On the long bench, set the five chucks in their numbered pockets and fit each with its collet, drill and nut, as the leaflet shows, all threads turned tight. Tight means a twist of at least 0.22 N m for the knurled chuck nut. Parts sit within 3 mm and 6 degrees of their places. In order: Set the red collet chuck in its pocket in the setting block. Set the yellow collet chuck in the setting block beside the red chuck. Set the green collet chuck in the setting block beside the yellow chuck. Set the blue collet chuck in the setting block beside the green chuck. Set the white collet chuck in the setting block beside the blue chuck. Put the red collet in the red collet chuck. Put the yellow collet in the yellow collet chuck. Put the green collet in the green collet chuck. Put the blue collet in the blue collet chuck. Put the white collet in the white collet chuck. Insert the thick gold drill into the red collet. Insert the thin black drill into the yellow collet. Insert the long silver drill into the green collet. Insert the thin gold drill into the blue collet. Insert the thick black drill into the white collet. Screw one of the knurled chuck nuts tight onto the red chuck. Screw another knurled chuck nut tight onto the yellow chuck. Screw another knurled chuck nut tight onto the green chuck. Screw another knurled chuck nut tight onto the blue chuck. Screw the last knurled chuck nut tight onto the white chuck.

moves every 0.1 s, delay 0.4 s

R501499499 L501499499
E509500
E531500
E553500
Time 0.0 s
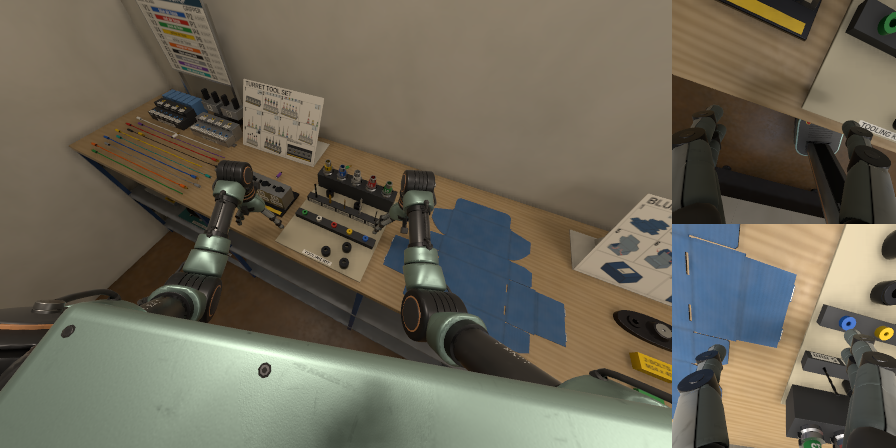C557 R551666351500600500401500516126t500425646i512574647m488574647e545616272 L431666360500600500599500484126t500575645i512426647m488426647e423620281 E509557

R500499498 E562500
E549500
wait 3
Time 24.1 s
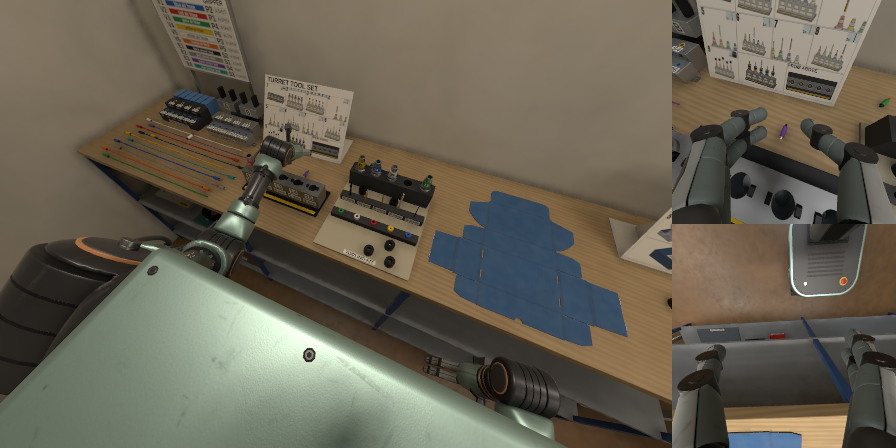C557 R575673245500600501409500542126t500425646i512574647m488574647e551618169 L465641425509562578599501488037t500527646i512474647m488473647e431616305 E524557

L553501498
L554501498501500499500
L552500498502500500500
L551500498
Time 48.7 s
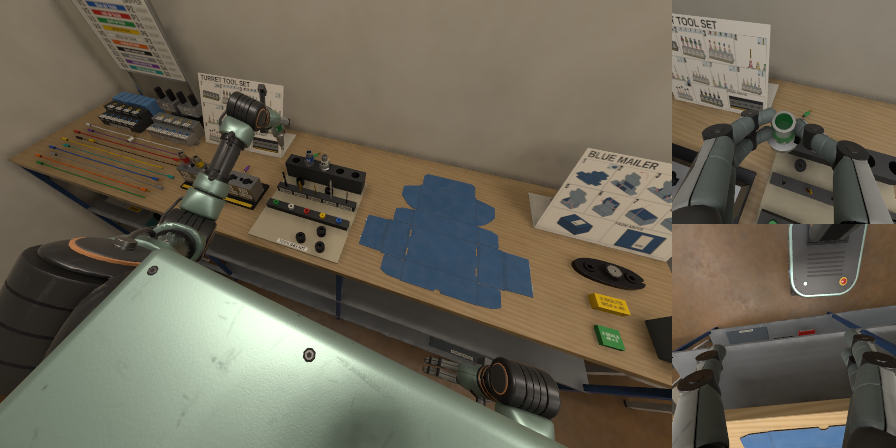C557 R575673245500600501409500542126t500425646i512574647m488574647e551618168 L448611426504561579600504491018t500518645i512484646m488481647e417605311 E524557

B501507524
B500503510
hold
hold
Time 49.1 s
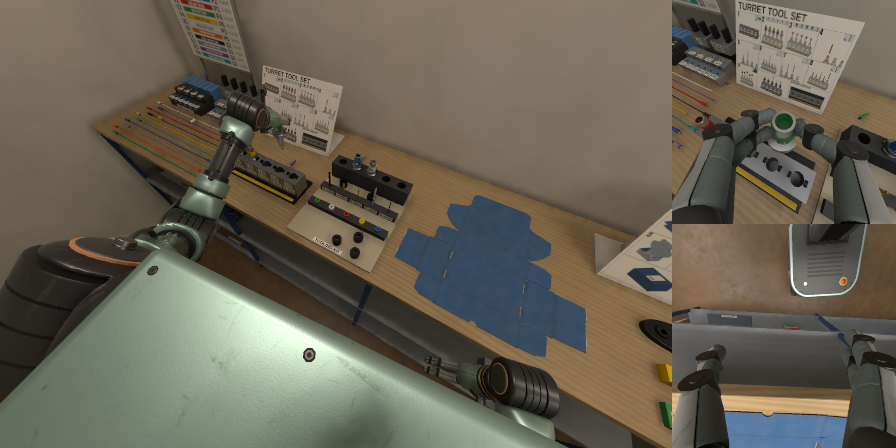C557 R576673245501600501409500542126t500425646i512574647m488574647e552618168 L448612426504561579600504491018t500518645i512484646m488481647e418606311 E524557

hold
hold
hold
hold
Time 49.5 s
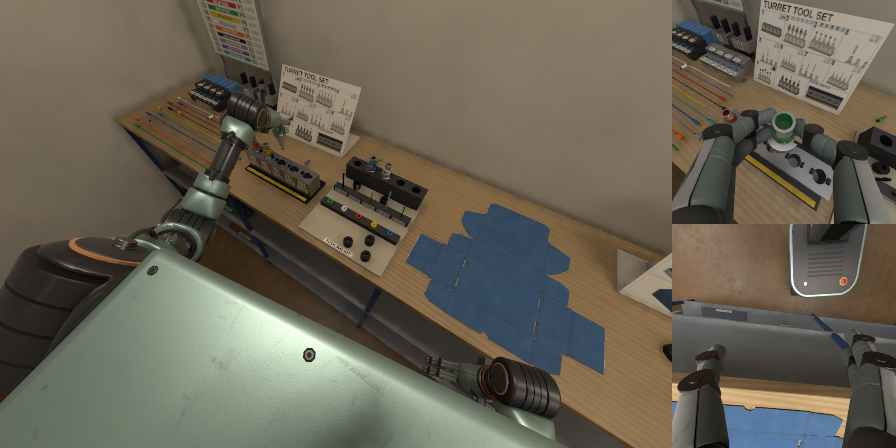C557 R576673245500600501409500542126t500425646i512574647m488574647e552618169 L448611426504561579600504491018t500518645i512484646m488481647e418606311 E524557

hold
hold
L498503500500501500500
L493510503499502499500
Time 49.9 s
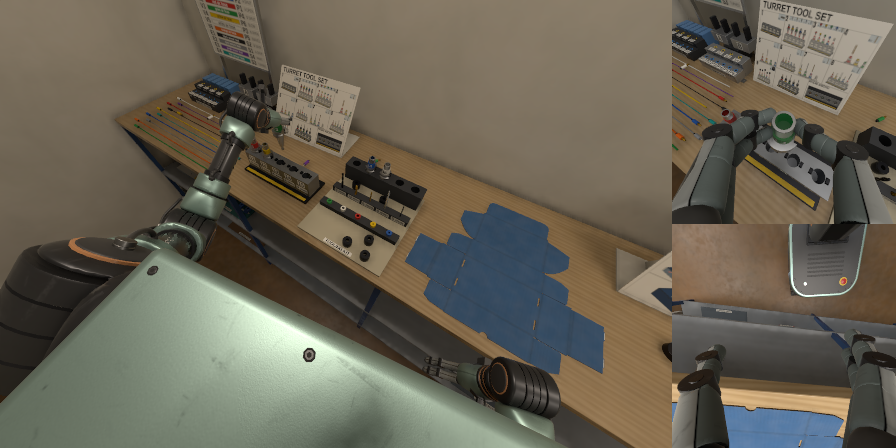C557 R575673245500600501409500542126t500425646i512574647m488574647e551618169 L448611426504561579600504491018t500518645i512484646m488481647e418606311 E524557

L486522509498504499500
L481532512497505498500
L483539511497504499500
L489540507499503499500
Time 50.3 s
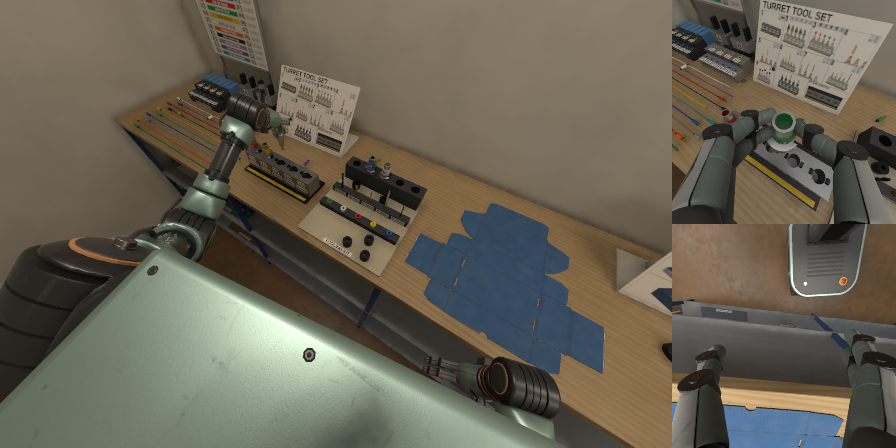C557 R575673245500600501409500542126t500425646i512574647m488574647e551618169 L447612427505561579599504491018t500518645i512484646m488481647e417606311 E524557

L496538502500502499500
L499534498
L501527497
L500521497
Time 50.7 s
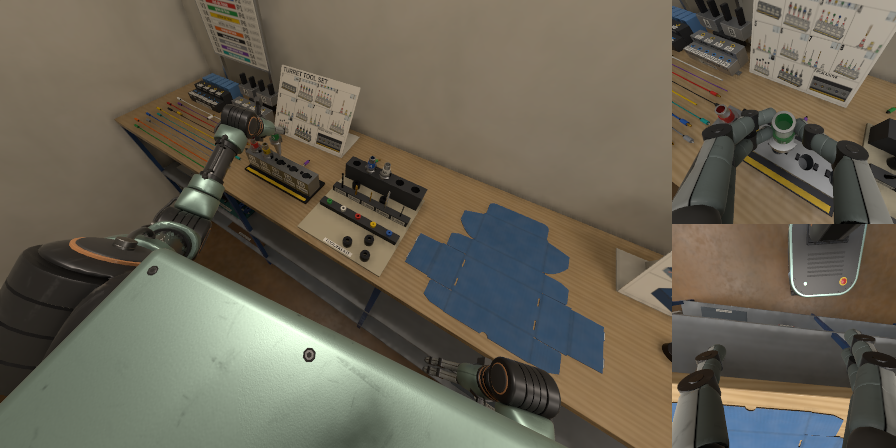C557 R575673245500600501409500542126t500425646i512574647m488574647e551618169 L441626431510564576599502485018t500518645i512484646m488481647e416604311 E524557

L500513498
L501508498
hold
hold
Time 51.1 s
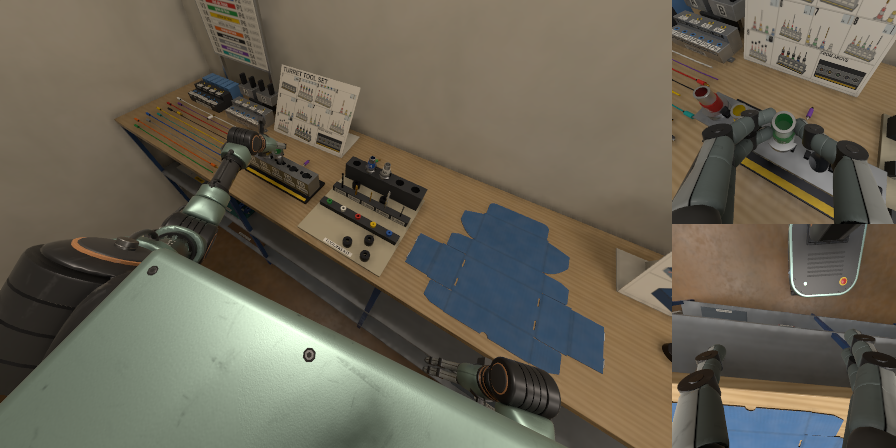C557 R575673245500600501409500542126t500425646i512574647m488574647e551618169 L440641432512564576599501483018t500518645i512484646m488481647e418607310 E524557

hold
hold
hold
L500497498
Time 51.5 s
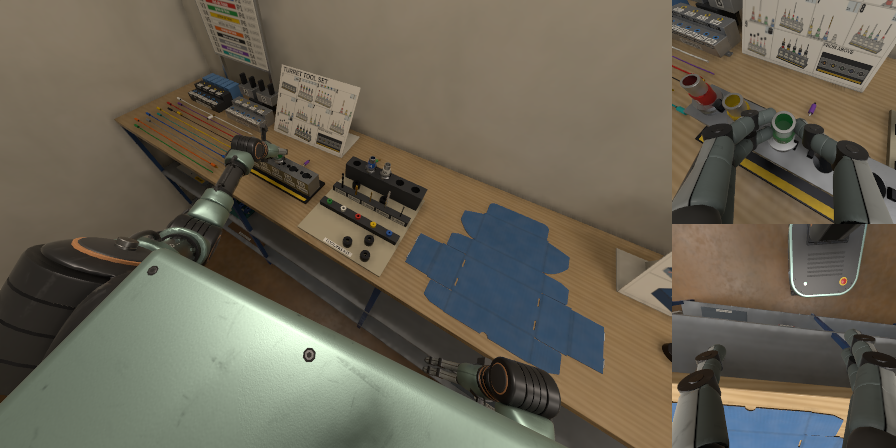C557 R575673245500600501409500542126t500425646i512574647m488574647e551618169 L440646432512564576599501483018t500518645i512484646m488481647e420608309 E524557

hold
hold
L500498498499500501500
L499499498
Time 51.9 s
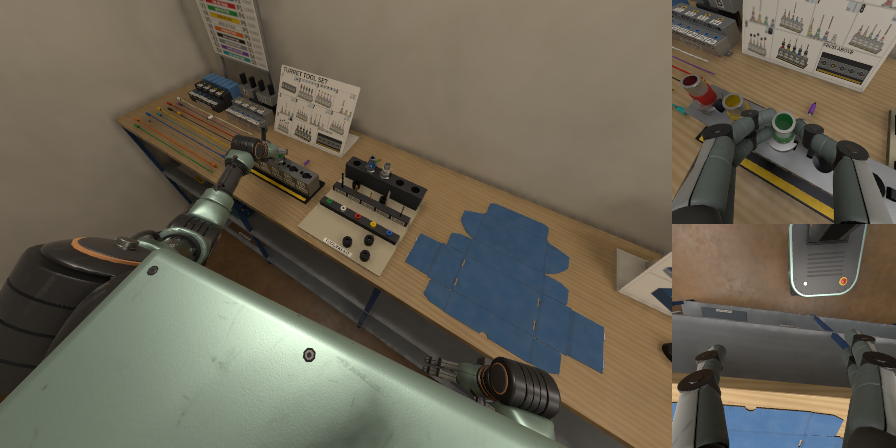C557 R575673245500600501409500542126t500425646i512574647m488574647e551618169 L440646432512564576599501483018t500518645i512484646m488481647e420608309 E524557

L500499498499500501500
L500500498
L501500498
L500501498
L500503498
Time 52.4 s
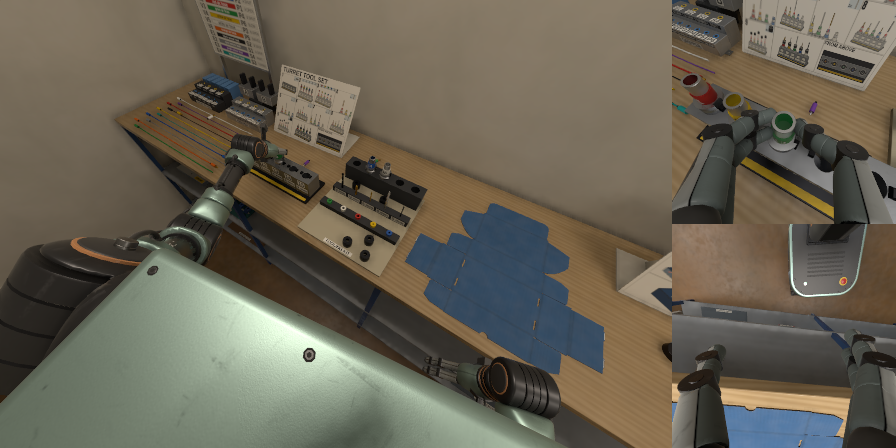C557 R575673245500600501409500542126t500425646i512574647m488574647e551618169 L440647433512565575599502483018t500518645i512484646m488481647e420608310 E524557

L500504498
L500505498
hold
hold
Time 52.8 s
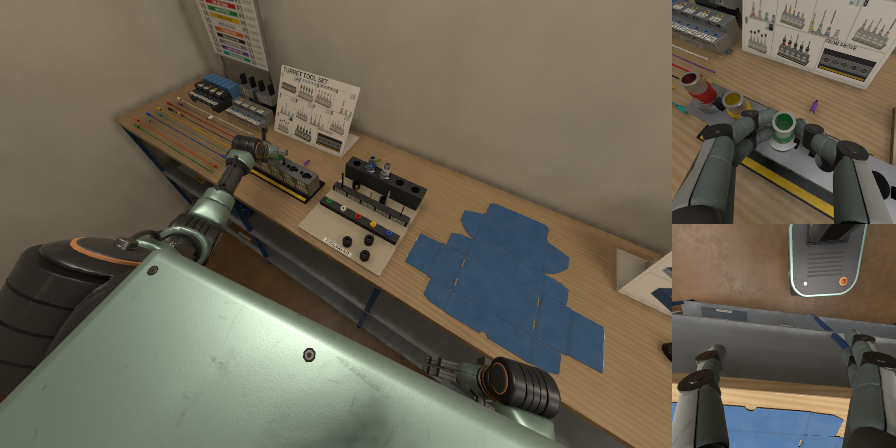C557 R575673245500600501409500542126t500425646i512574647m488574647e551618169 L439647433511565575599502483018t500518645i512484646m488481647e420608310 E524557

L500501498
L500497498
L499495499
L500493499
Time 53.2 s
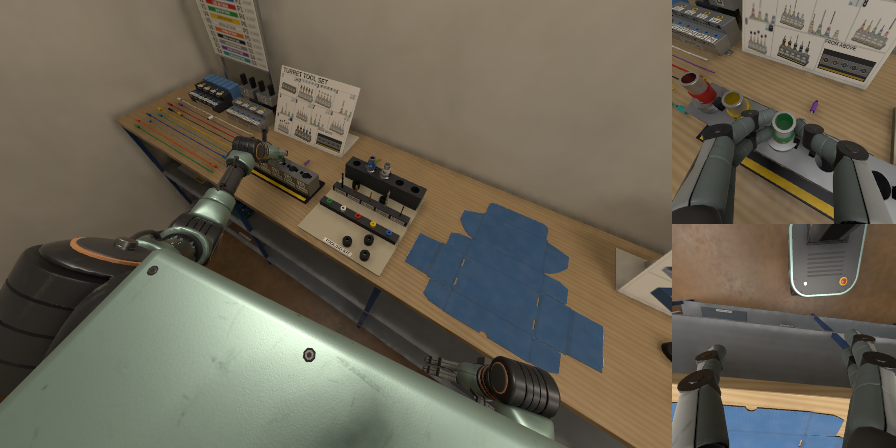C557 R575673246500600501409500542126t500425646i512574647m488574647e551618170 L439648433511565576599502483018t500518645i512484646m488481647e421608311 E524557

hold
hold
L500495498
hold
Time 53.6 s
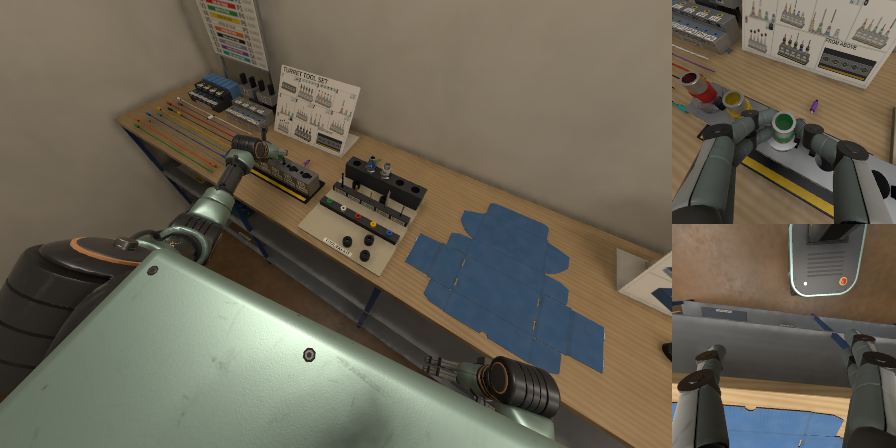C557 R575673245500600501409500542126t500425646i512574647m488574647e551618169 L439647432511566575599502483018t500518645i512484646m488481647e420608310 E524557

hold
hold
hold
hold
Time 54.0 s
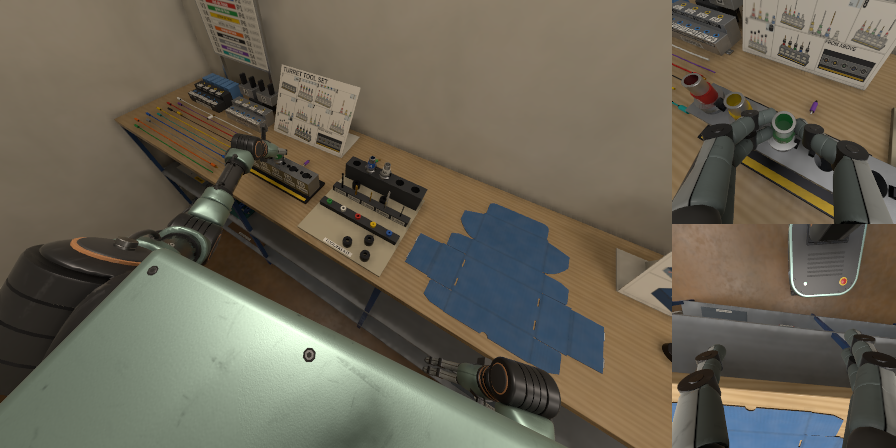C557 R575673245500600501409500542126t500425646i512574647m488574647e551618169 L439646432511565575599502483018t500518645i512484646m488481647e420608310 E524557

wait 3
L500496498500502500500
L500497498500504500500
L500497498499507500500
L500498498499508500500t500484494m500515494
L500497498499506500500
L500497498500504500500
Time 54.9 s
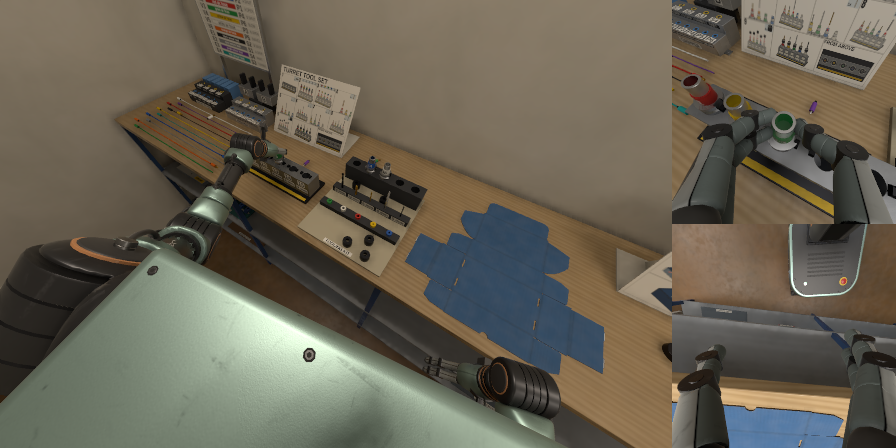C557 R575673245500600501409500542126t500425646i512574647m488574647e551618169 L439646433513566574598502481018t500518645i512484646m488481647e420608310 E524557

L501497498
L500500498500501500500
L501501498
L501500498
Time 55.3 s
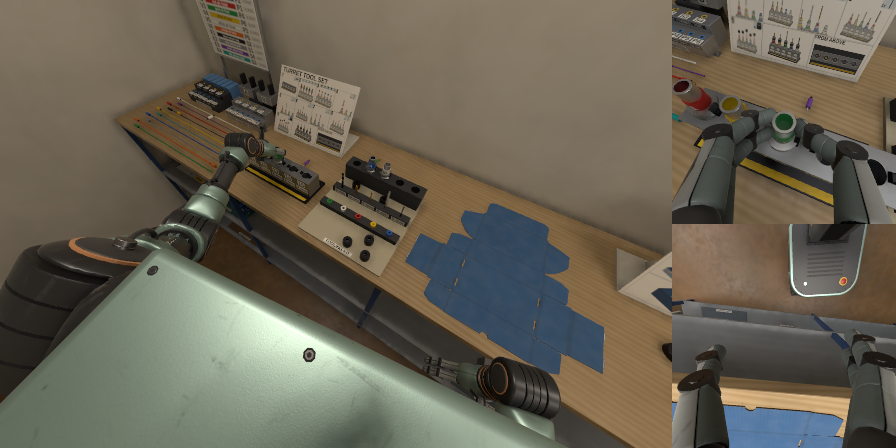C557 R575673245500600501409500542126t500425646i512574647m488574647e551618169 L440646432520567572596501472018t500518645i512484646m488481646e418606311 E524557

L501501498
L500502498
hold
L500498498
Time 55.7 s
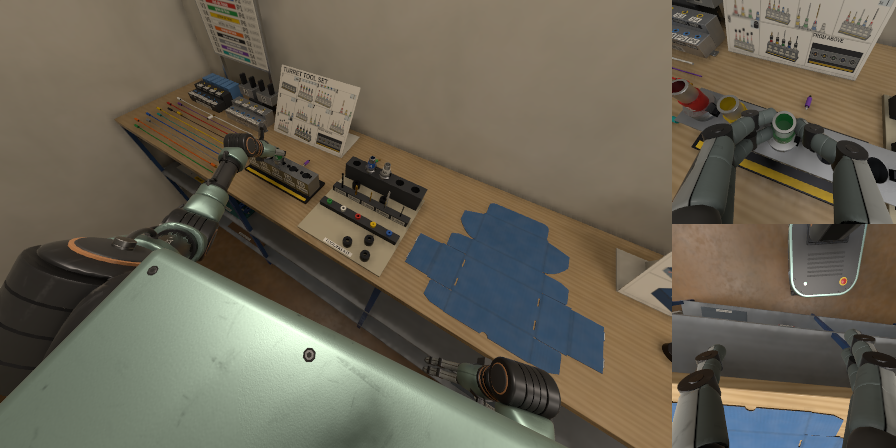C557 R575673245500600501409500542126t500425646i512574647m488574647e551618169 L439647433521567571596501471018t500518645i512484646m488481646e418606311 E524557

hold
hold
L501498498t500492497i500506498m500508498
Lt500501500i500501500m500501500
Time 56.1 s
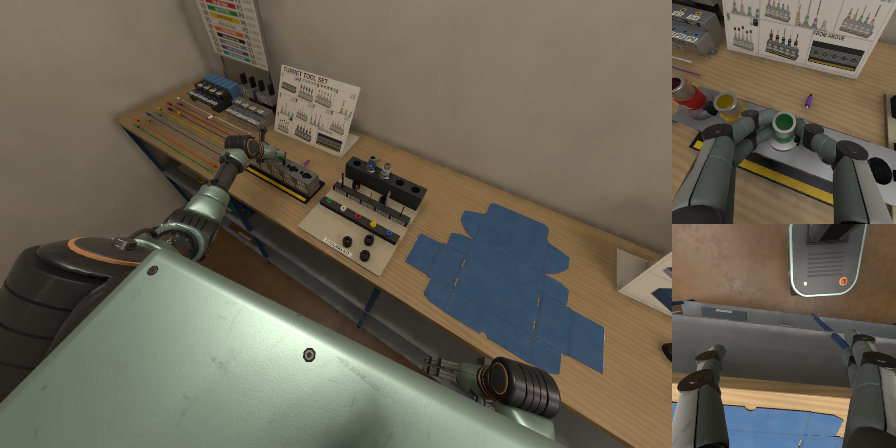C557 R575673245500600501409500542126t500425646i512574647m488574647e551618169 L439649433521567571596501471018t500518645i512484646m488481646e419606311 E524557

Lt500501500i500499500m500499500
Lt500502500i500497500m500497500
Lt500503500i500496500m500496500
Lt500507500i500492500m500493500
Li500493500m500495500
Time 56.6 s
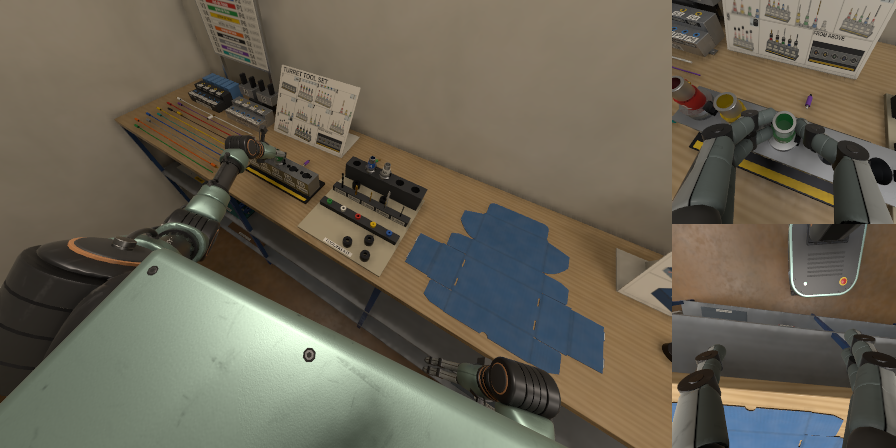C557 R575673245500600501409500542126t500425646i512574647m488574647e551618169 L439649433521567572596501471021t500520646i512483647m488480647e419606312 E524557

Lm500498500
hold
Li500499500
L500495498
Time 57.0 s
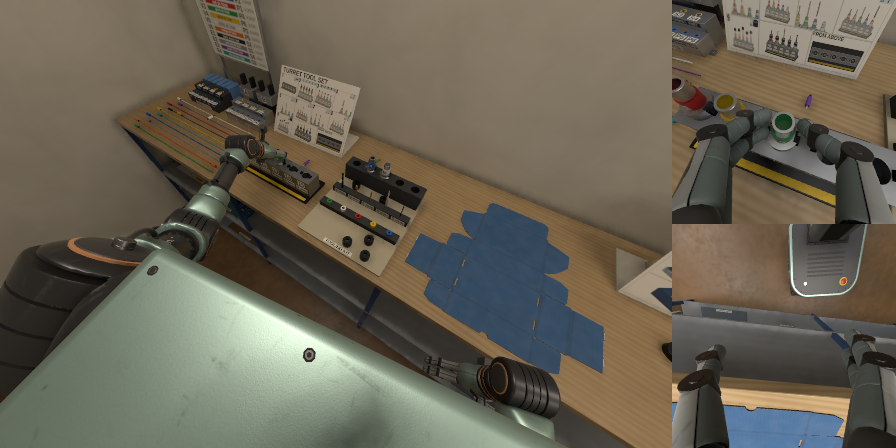C557 R575673245500600501409500542126t500425646i512574647m488574647e551618169 L440649433521567572596501471032t500525646i512477647m488475647e419606312 E524557

L500487498
L500480499
L500478499
L501481499
L503487499
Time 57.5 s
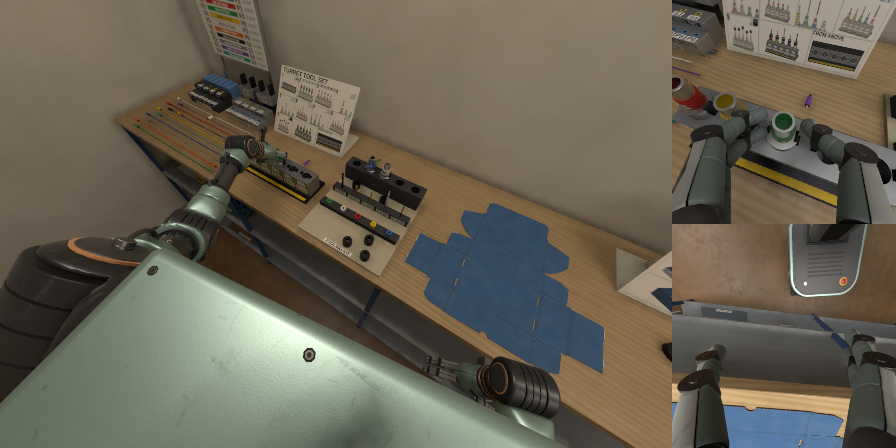C557 R575673245500600501409500542126t500425646i512574647m488574647e551618169 L440648433521567571596501471036t500527646i512474647m488474647e419606312 E524557

L507491499501500500500
L512495499502500500500
L524496498503501499500
L539495498505501499500
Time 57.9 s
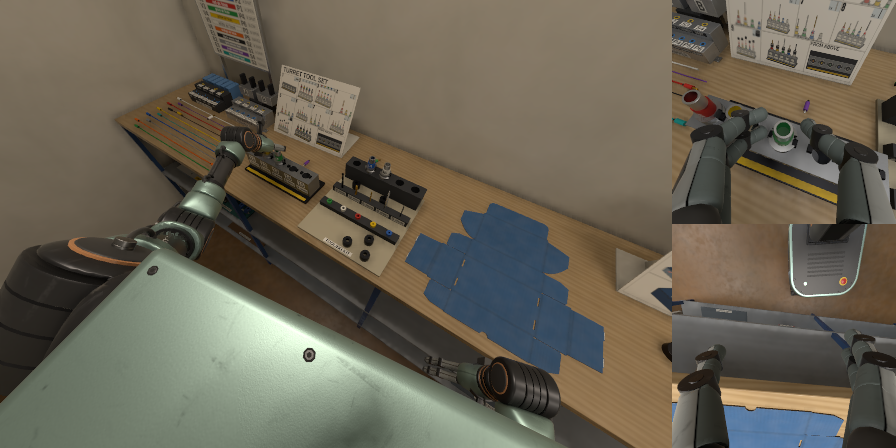C557 R575673245500600501409500542126t500425646i512574647m488574647e551618169 L439641433521567571596501471036t500527646i512474647m488474647e417605312 E524557

L549494498506500499500
L555493498506500498500
L556493498505500497500
L557495497505499497500
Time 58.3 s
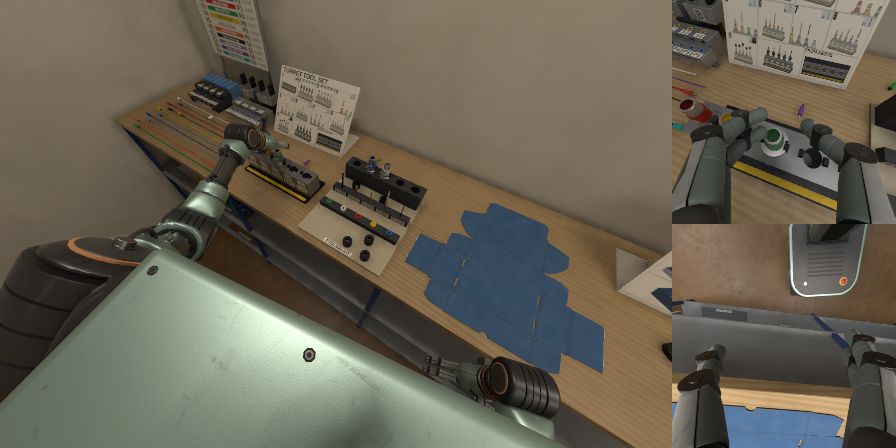C557 R575673245500600501409500542126t500425646i512574647m488574647e551618169 L445639433521565573596502471036t500527646i512474647m488474647e419606312 E524557

L557496495504499497500
L556497494503499496500
L557498493502499496500
L556501492501498497500
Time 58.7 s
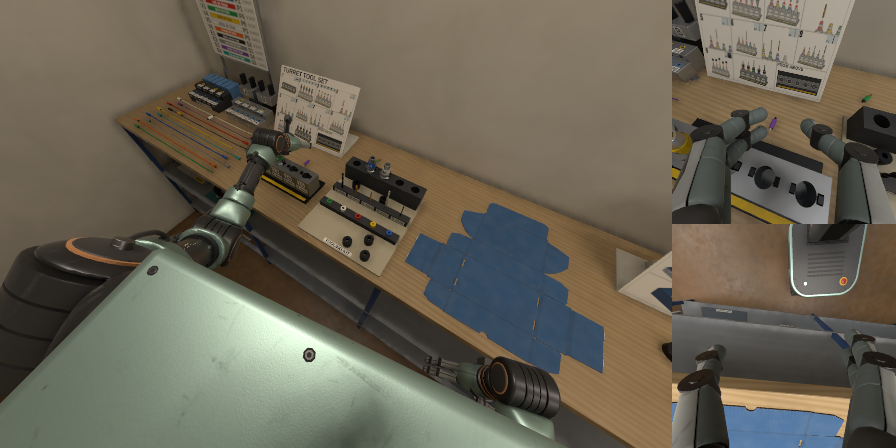C557 R575673245500600501409500542126t500425646i512574647m488574647e551618169 L467636433523558578596501471036t500527646i512474647m488474647e432612311 E524557

L555503491
L555504490
L555506489499500500500
L553507488498500501500
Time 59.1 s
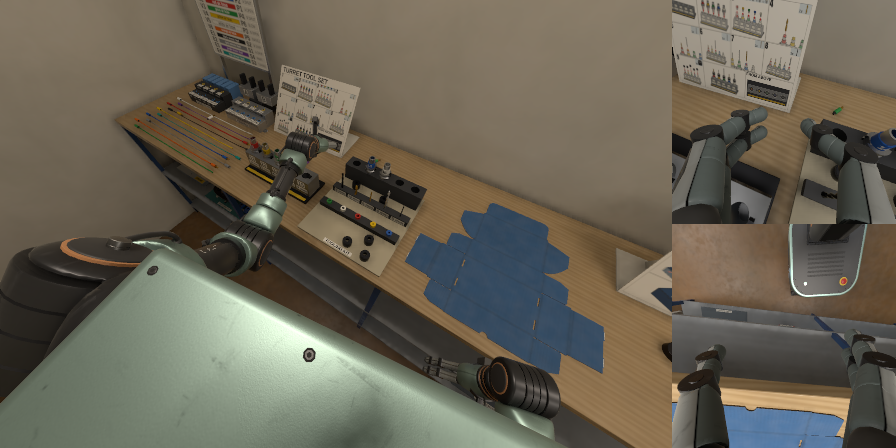C557 R575673245500600501409500542126t500425646i512574647m488574647e551618169 L491636431525554581596498472036t500527646i512474647m488474647e450614309 E524557

L548507489498501502500
L540507490498502503500
L527505492499501503500
L518503494499501502500
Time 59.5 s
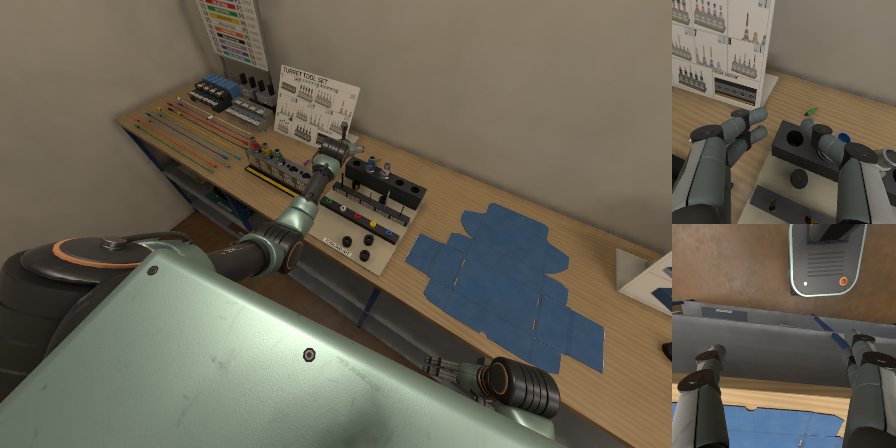C557 R575673245500600501409500542126t500425646i512574647m488574647e550618169 L514638427524554581596497474036t500527646i512474647m488474647e467612307 E524557

L509501496
hold
hold
hold
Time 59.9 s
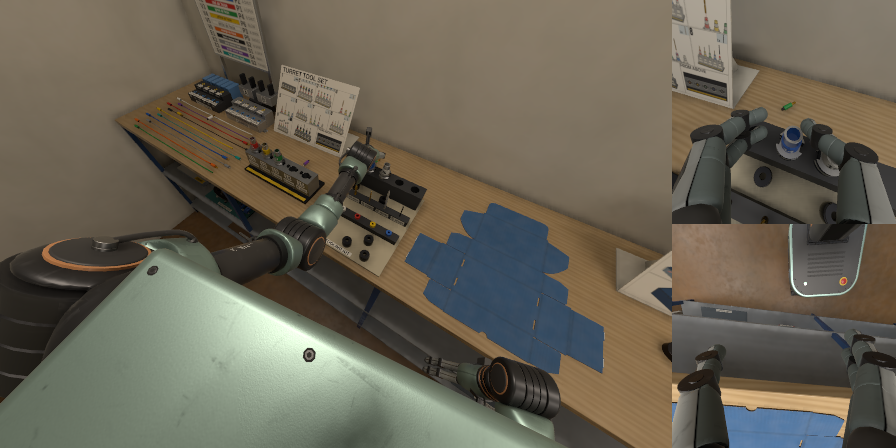C557 R575673245500600501409500542126t500425646i512574647m488574647e550618169 L531641424523556579596500472036t500527646i512474647m488474647e478607308 E524557

hold
hold
L498500500
L497501501
L498500500
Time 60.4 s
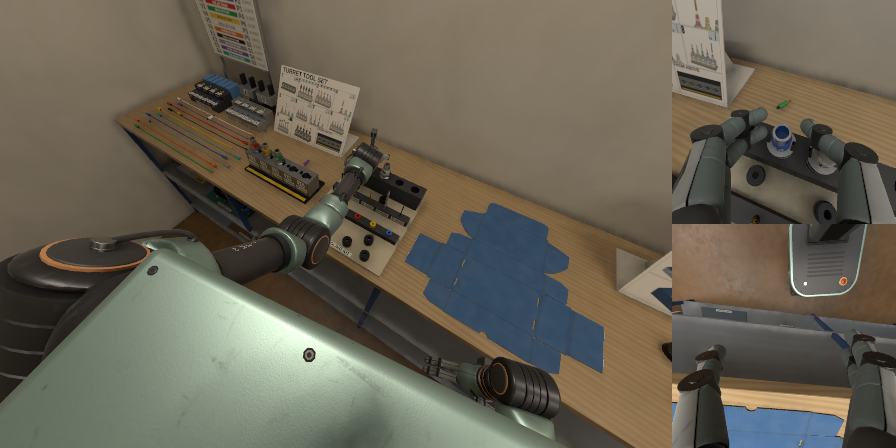C557 R575673245500600501409500542126t500425646i512574647m488574647e550618169 L534642423523557579596500472036t500527646i512474647m488474647e480606308 E524557

hold
hold
L499499499
L499504499
L499510499
